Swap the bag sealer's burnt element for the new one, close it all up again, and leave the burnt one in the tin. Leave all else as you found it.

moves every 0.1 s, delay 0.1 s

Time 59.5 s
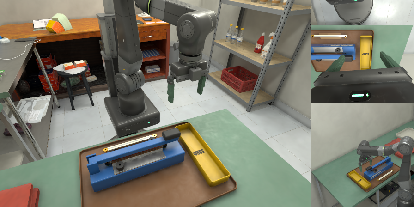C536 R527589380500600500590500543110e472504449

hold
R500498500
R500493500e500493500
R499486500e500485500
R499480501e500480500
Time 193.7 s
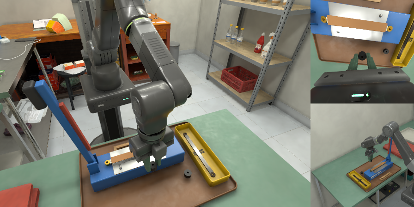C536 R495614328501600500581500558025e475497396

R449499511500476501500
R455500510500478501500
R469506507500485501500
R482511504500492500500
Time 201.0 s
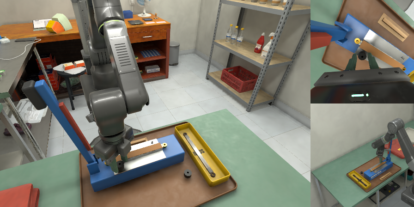C536 R472621333500600501553499585034e463494395

R499499500499507500500
R500499501500524500500
R500499501500542500500
R500499500500550500500
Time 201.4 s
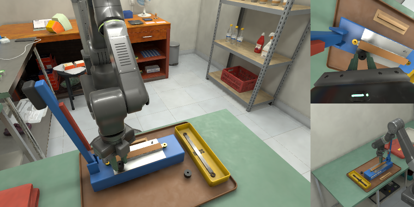C536 R472621333500600500573500569025e463493395

R500499501500552500500
R500499501500552500494
R500499501500552500500
R500499501500552500500
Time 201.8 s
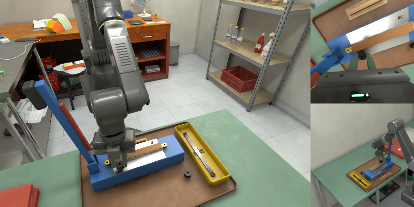C536 R472621333500600500600500498024e463493395

R500499501500552500500
R500499501500552500500
R500499500500552500500
R500499500500551500500
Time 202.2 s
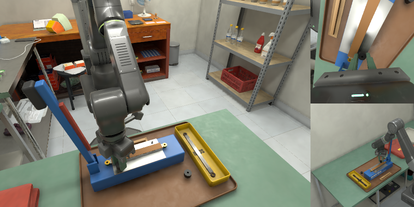C536 R472621333500600500569500428024e463493395

R500499500500551500500
R500499500500552500500
R500499500500552500500
R500499500500552500500
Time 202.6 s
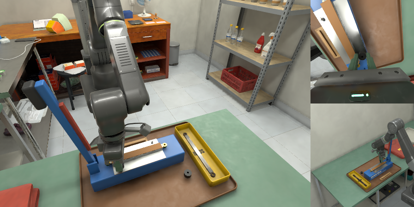C536 R472621333500600500499500400024e463494395

R500499500499552500500
R500499500499552500500
R500499500500549500500
R500499500500531500500
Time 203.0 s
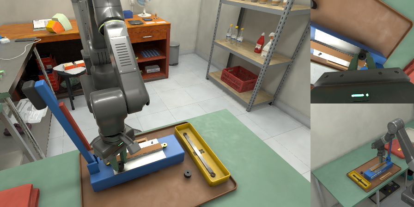C536 R472621333500600501430500429024e463494395

hold
hold
hold
R500499500499498500510
R500499500499493500500
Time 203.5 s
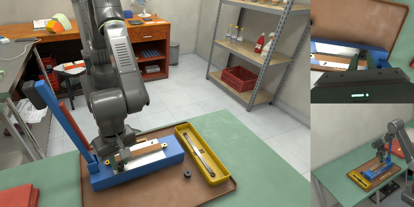C536 R472621333500600501418500443024e463494395

R500499500499475500500
R500499501500458500500
R499499501500450500500
R499499501500448500500
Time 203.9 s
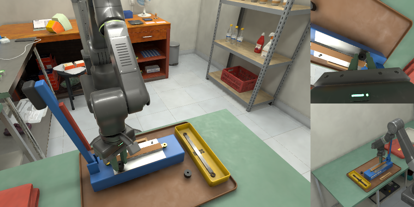C536 R472621333500600500442500418024e464494395

R499499501500448500500
R500499501500448500500
R500499501500448500500
R500500501500448500500
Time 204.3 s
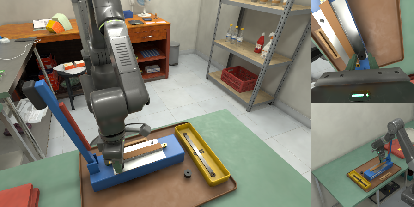C536 R472621333500600500516500401034e463493395

R500500501500448500500
R499499501500448500500
R499499501500448500500
R500499501500448500500
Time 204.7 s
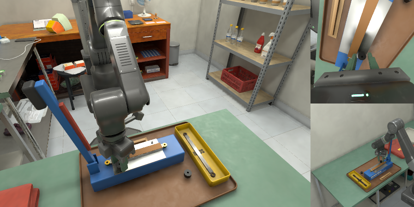C536 R472621333500600500581500441034e463493395

R500499501500449500500
R500499501500449500500
R500500501500448500500
R500500501500448500500
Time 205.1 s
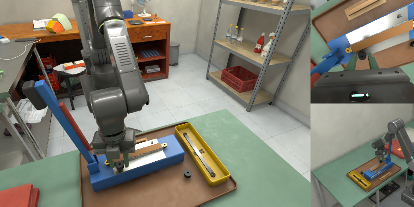C536 R472621333500600500599500515034e463493395

R499499501500448500500
R499499501500452500500
R500499500500470500500
R500499500500489500500
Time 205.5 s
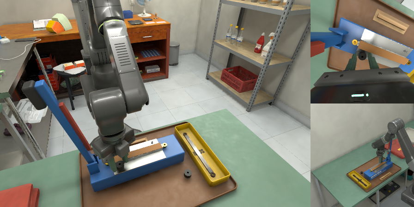C536 R471621333500600500562500579034e463493395

hold
hold
R500500501500502500485
R500500501500507500500
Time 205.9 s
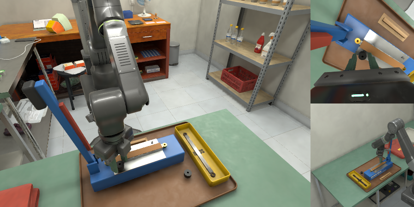C536 R472621333500600500553500584034e463494395

R500499501500524500500
R500499501499542500500
R499499501499550501500
R499499501500551500500
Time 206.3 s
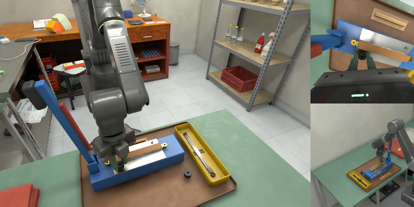C536 R472621333500600500579500561024e463493395

R499499501500552500494
R500499501500552500500
R500499501500552500500
R500499501500552500500
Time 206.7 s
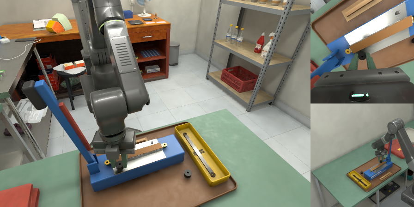C536 R472621333500600500599500489024e463493395

R500499501500552500500
R500499501500552500500
R500499501500552500500
R500499501500552500500
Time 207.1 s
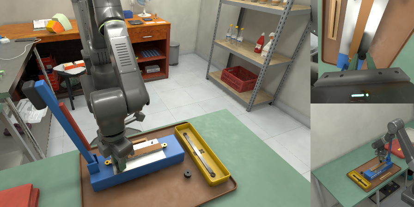C536 R471621333500600500562500422024e463494395

R500499501500552500500
R500499500500552500500
R500499500500552499500
R500499500500552499500
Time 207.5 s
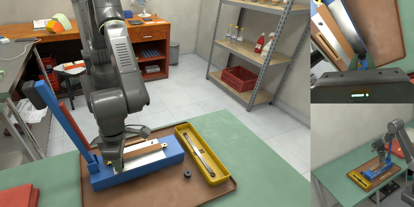C536 R471621333499600500490500401024e464494395

R500499500500552500500
R500499500500548500500
R500499500499530500500
R500499500499511500500
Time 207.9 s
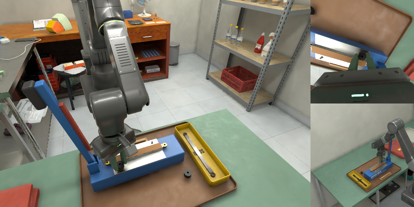C536 R472621333500600501424501435024e463494394

hold
hold
R500499500500498500511
R500499500500493500500
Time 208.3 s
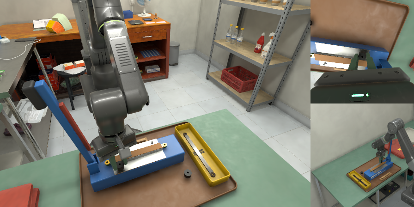C536 R472621333500600500418500443024e463494395

R500499500499476500500
R500499500499458500500
R499500501500449500500
R499500502500448500500
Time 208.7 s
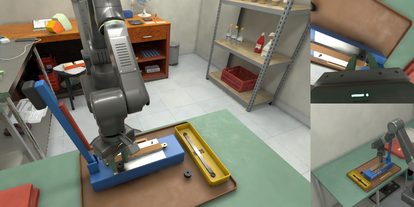C536 R472621333500600500442500419035e463494395

R500499501500448500500
R500499501500448500500
R500499501500448500500
R499500501500448500500
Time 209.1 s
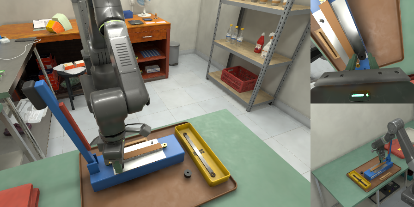C536 R472621333500600500516500401035e463494395

R500499501500448500500
R500499501500448500500
R500499501500448500500
R499500501500448500500
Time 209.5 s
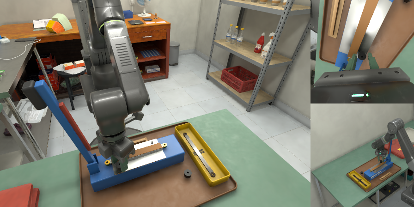C536 R472621333500600500581500441035e463494395

R499500501500448500500
R500499501500449500500
R500499501500449500500
R500499501500448500500
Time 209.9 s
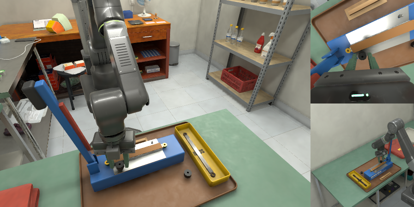C536 R472621333500600500599500515035e463494395

R500499501500448500500
R500499500500452500500
R500499500500470500500
R499500501500489500500
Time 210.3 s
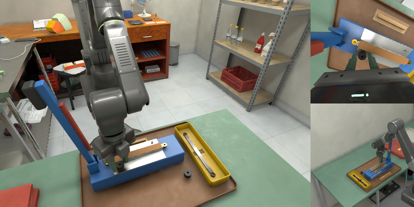C536 R472621333500600500562500579035e463494395

hold
hold
R500499501499502500485
R500499501499507500500
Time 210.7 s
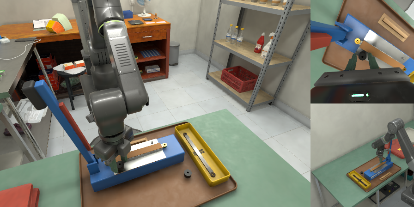C536 R471621333500600500554500584035e463494395

R500499501500524500500
R500499501500542500500
R500499500500550500500
R500499500500551500500
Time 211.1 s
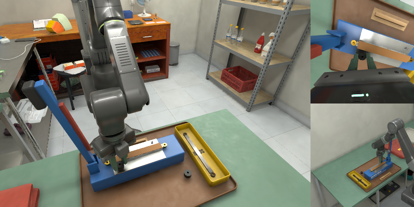C536 R472621333500600500579500561025e463493395

R500499500500552500494
R500499500500552500500
R500499500500552500500
R500499500499552500500
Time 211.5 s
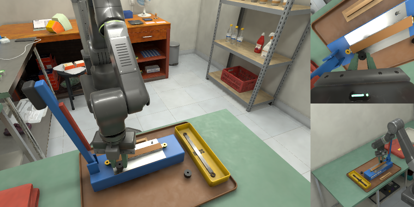C536 R472621333500600500599500488025e464494395

R500499500499552500500
R500499500500552500500
R500499500500552500500
R500499500499552500500
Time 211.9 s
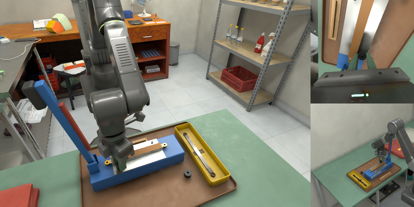C536 R472621333500600501562501422024e464494394

R500499500499552500500
R500499500500552500500
R500499500500552500500
R500499500499552500500
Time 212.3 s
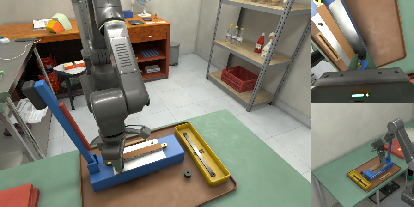C536 R472621333500600501489501401024e464494394

R500499500499552500500
R500499500499548500500
R499499501500530500500
R499499501500511500500
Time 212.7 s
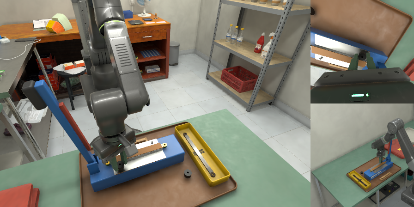C536 R472621333500600500424500435024e463494394

hold
hold
R499499501500498500511
R499499501500493500500
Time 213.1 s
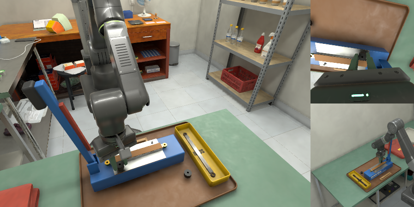C536 R472621333500600500418500443024e463494395

R499499501500476500500
R499499501500458500500
R500499501500450500500
R500499501500448500500
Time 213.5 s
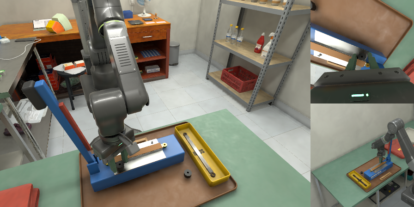C536 R471621333500600500442500418035e463494395

R500499501500448500500
R500500501500448500500
R500500501500448500500
R500499501500448500500
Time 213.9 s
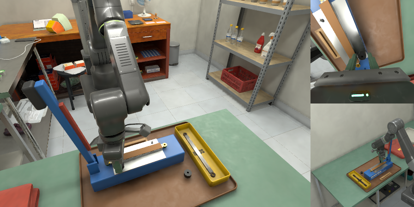C536 R472621333500600500516500401035e463494395

R500499501500448499500
R500499501500449500500
R499499500500449500500
R500499501500448500500
